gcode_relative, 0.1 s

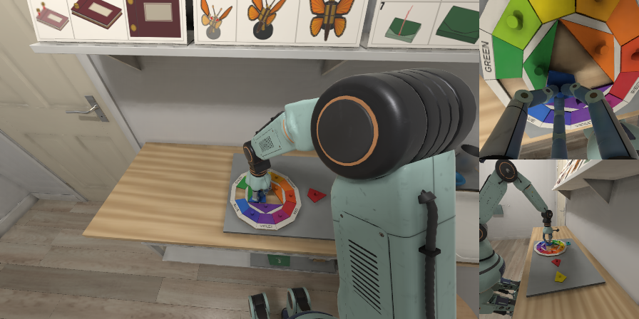R 422 76 56, 0 -8 -100, -85 -53 4, 7, tips 0 -10 146, 11 6 146, -10 6 146. Base. Camera 55 200 660, 68 -9 -72, -13 -99 0

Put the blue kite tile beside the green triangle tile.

G91 G1 X0.1 Y-0.3 Z-1.4 A1.1 B0.4 C0.0 S0.0
